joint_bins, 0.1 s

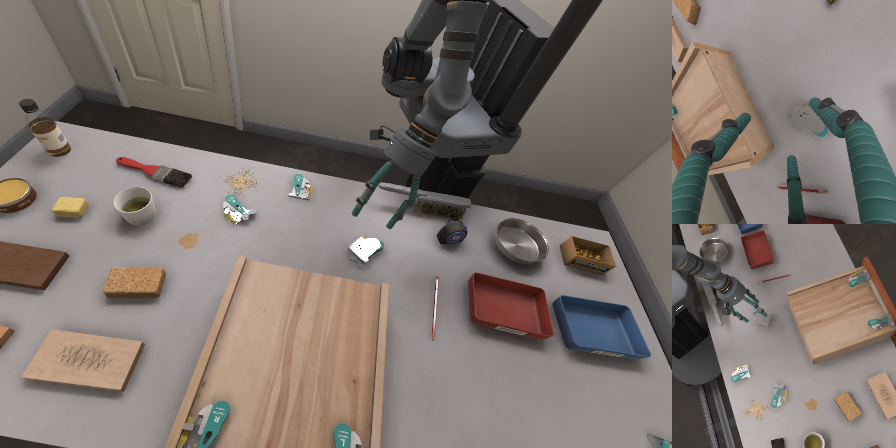R joints -7 -76 19 137 -85 27 -21, 372 343 140, 42 24 -87, -10 -94 -31, 97. Torso joints 820. Base. Camera 646 789 740, -24 -56 -79, -96 23 13

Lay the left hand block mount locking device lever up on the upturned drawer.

140 105 142 126 100 142 152 192 128 128 128 128
